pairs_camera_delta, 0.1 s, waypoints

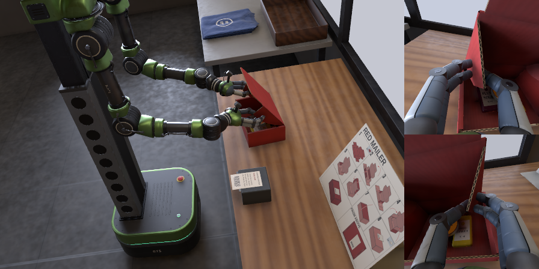R 247 -76 1680, 98 -2 20, 15 70 -70, 1, tips 0 -6 144, 12 15 147, -12 10 145. L 227 -207 1825, 99 7 10, 4 62 -79, 0, tips 0 12 144, 12 -6 144, -12 -4 145. Base. Camera 1235, -15 -73 -67

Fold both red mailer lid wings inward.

R: position x=+2 y=-1 z=+3 rotation rx=-0.4 ry=-0.8 rz=+0.1 grip=+6 thumb thumb_x=+0 thumb_y=-3 thumb_z=+0 index index_x=+0 index_y=+3 index_z=+0 middle middle_x=+0 middle_y=+4 middle_z=+0 | L: position x=+2 y=+5 z=+1 rotation rx=+0.3 ry=+0.0 rz=+0.7 thumb thumb_x=+0 thumb_y=-9 thumb_z=-4 index index_x=+0 index_y=+17 index_z=-8 middle middle_x=+0 middle_y=+3 middle_z=-1 | base forward=+0 left=+0 turn_left=+0.0
